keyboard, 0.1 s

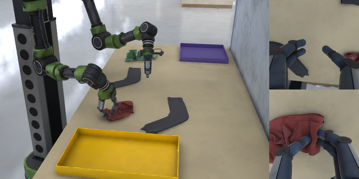R -126 750 1305, 1 100 0, -83 1 -55, 8, tips 0 -14 144, 12 13 147, -12 10 147. L 73 654 1588, 0 100 -1, -5 -1 -100, 37, tips 0 27 145, 12 -27 147, -12 -26 146. Base. Camera 1571, 0 43 90, 100 0 0

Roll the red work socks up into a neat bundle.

R> d1 w1 x6 thumb 0 2 0 index 0 -1 0 middle 0 -1 0 L> x1
